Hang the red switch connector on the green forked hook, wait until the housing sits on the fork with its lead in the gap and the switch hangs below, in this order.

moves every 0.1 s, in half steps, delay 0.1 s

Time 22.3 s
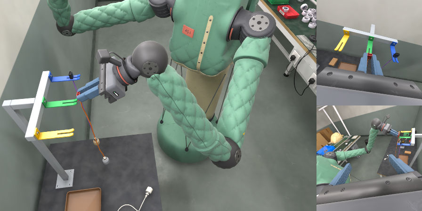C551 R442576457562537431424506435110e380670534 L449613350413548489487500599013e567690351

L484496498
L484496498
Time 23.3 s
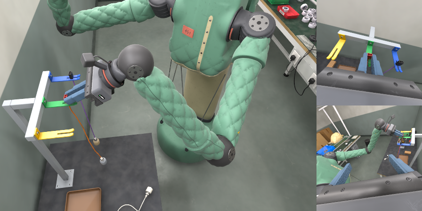C551 R442576457562537431424506435110e380670534 L441615349413548488487500599013e564690353

L504500501
hold
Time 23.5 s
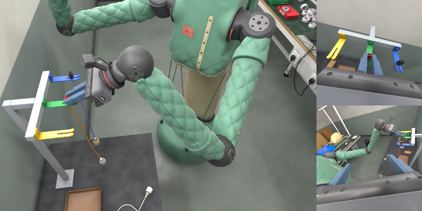C551 R442576457562537431424506435110e380670534 L441616350413548488487500599013e564690353

hold
hold
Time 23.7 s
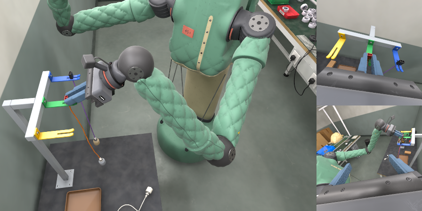C551 R442576457562537431424506435110e380670534 L441616349413548488487500599013e564690353

hold
L504498501
